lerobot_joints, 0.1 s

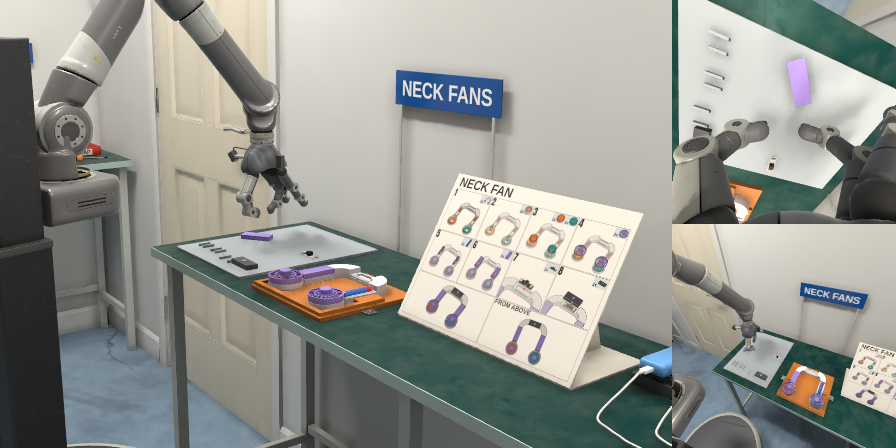R joints 8 28 -14 116 -1 43 -44, 513 -166 885, 0 -1 -100, 100 7 0, 36, tips 0 -31 158, 30 125 157, 0 28 160, -30 124 158. Torso joints 741. Camera -985 -1645 1378, 75 62 -24, 64 -77 1
{"j1.pos": 7.9, "j2.pos": 28.2, "j3.pos": -14.2, "j4.pos": 115.6, "j5.pos": -0.5, "j6.pos": 43.2, "j7.pos": -44.5, "grip.pos": 23, "thumb_x.pos": 0.0, "thumb_y.pos": -30.6, "thumb_z.pos": 157.9, "index_x.pos": 30.3, "index_y.pos": 124.6, "index_z.pos": 156.7, "middle_x.pos": 0.0, "middle_y.pos": 28.2, "middle_z.pos": 160.1, "ring_x.pos": -30.3, "ring_y.pos": 123.7, "ring_z.pos": 158.0, "t1.pos": 740.7}

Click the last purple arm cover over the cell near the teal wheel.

{"j1.pos": 7.2, "j2.pos": 29.7, "j3.pos": -10.6, "j4.pos": 114.6, "j5.pos": -2.1, "j6.pos": 42.5, "j7.pos": -49.9, "grip.pos": 23, "thumb_x.pos": 0.0, "thumb_y.pos": -30.0, "thumb_z.pos": 158.1, "index_x.pos": 30.3, "index_y.pos": 124.7, "index_z.pos": 156.6, "middle_x.pos": 0.0, "middle_y.pos": 28.3, "middle_z.pos": 160.0, "ring_x.pos": -30.3, "ring_y.pos": 125.1, "ring_z.pos": 156.9, "t1.pos": 740.7}
